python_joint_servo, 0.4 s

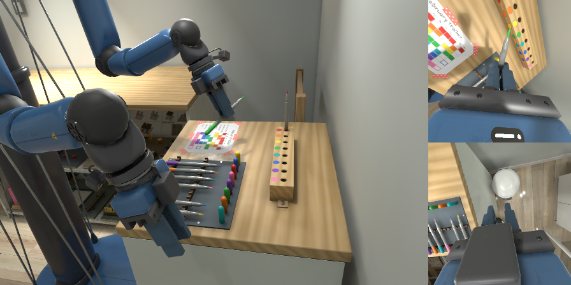R joints 21 5 103 7 -89 -20, 510 -352 913, 34 0 -94, 0 -100 0, 24. L joints -20 2 110 -3 -87 -111, 510 70 945, 43 -10 -90, 67 -64 38, 10. Torso joints 757. Base. Camera 676 -674 1273, -24 85 -48, 97 22 -9
right.servo_j([0.369, 0.082, 1.795, 0.126, -1.555, -0.350])
right.gripper.move(0.024)
left.servo_j([-0.356, 0.035, 1.925, -0.059, -1.512, -1.944])
left.gripper.move(0.010)
torso.move(0.757)
base.move(0.000, 0.000, 0.000)

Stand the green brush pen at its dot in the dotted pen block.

left.servo_j([-0.459, 0.034, 1.861, -0.324, -1.337, -1.973])
left.gripper.move(0.000)
